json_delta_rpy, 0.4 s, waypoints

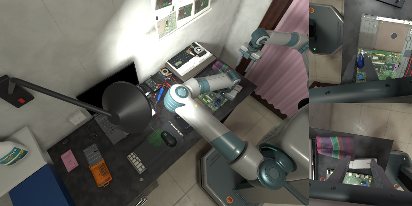R 497 -347 147, 0 0 -100, -100 1 0, 60. L 432 -30 118, 1 1 -100, 97 25 1, 19. Base. Camera 252 577 1131, 39 -27 -88, -65 -76 -5

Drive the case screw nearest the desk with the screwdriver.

{"right": {"position": {"x": -0.1, "y": 0.0, "z": 0.0}}, "left": {"position": {"x": 0.3, "y": 0.3, "z": 15.5}, "rotation": {"roll": 0.0, "pitch": 0.1, "yaw": 0.1}, "grip": 0.00}}
